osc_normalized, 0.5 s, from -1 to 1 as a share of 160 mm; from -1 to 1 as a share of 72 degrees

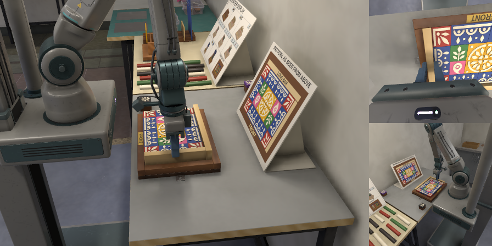R 349 -160 67, 0 1 -100, -1 100 1, 17. Base. Camera 308 -972 640, 7 85 -52, 99 -10 -3

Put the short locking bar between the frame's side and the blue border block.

[0.000, 0.000, 0.000, 0.000, 0.000, 0.000, 0.43, 0.000, 0.000, 0.000]
